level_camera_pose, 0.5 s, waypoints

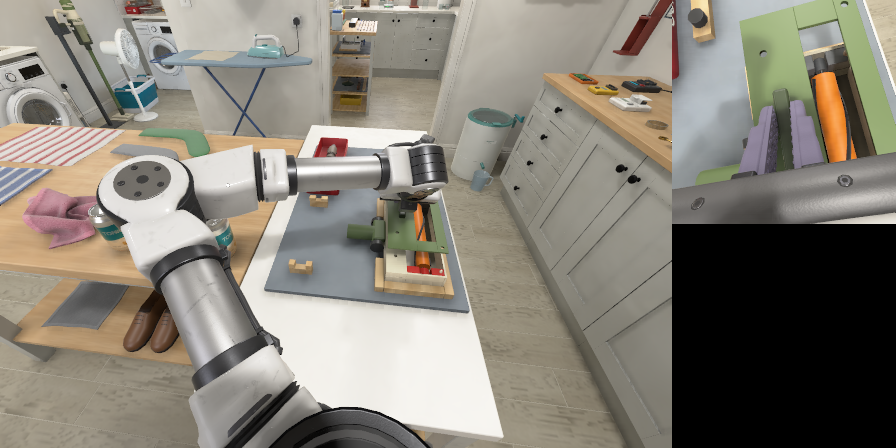R 154 401 518, 9 75 65, 99 0 -13, 13. Base. Camera 514, 0 68 73, 100 0 0
R539600380509575565599500487013 B500500500

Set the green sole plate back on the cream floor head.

R537606371509575565599500487000
